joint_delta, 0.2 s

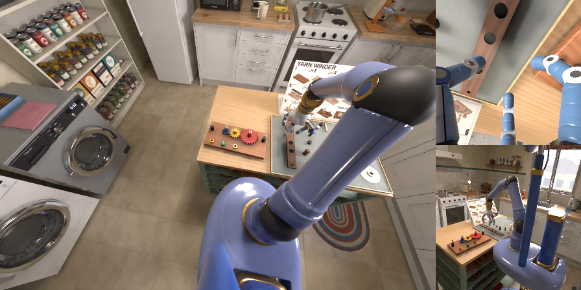R joints 28 27 16 106 -9 49 -95, 491 -117 111, 0 1 -100, 5 100 1, 68, tips 0 -42 147, 36 21 146, -36 21 146. Torso joints 585. Base. Camera 6 162 712, 49 9 -87, 18 -98 0

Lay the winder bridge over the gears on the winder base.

R526530494489484480453501t500500500i501501500m499501500
